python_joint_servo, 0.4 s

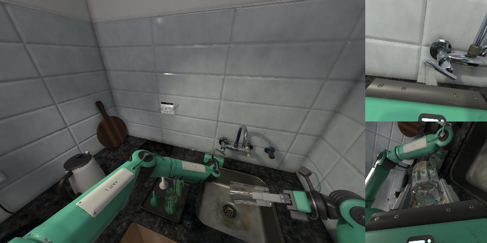R joints 4 24 18 135 90 -95 22, 423 -220 269, 29 86 -42, 42 -51 -75, 63. L joints 75 -3 -115 61 -19 -58 120, 800 -138 141, 97 -24 -4, -24 -97 -3, 0. Torso joints 739. Base. Camera 149 8 697, 87 10 -48, 12 -99 0
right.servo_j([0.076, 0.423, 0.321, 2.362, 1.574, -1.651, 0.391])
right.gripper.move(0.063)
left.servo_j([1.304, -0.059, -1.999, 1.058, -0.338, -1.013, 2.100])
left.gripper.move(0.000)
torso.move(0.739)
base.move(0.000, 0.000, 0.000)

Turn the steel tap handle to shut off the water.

right.servo_j([0.074, 0.422, 0.322, 2.363, 1.575, -1.650, 0.389])
right.gripper.move(0.046)
left.servo_j([1.299, -0.059, -1.998, 1.052, -0.349, -1.012, 2.108])
base.move(0.000, 0.000, -0.001)
